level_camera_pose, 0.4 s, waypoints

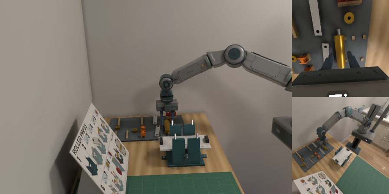R 85 700 1466, 1 100 -1, 100 -1 3, 42. Base. Camera 753, -1 35 94, 100 4 0
R521675616501600499600499503042 B500500500

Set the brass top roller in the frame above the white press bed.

R521681616500600498600500503042
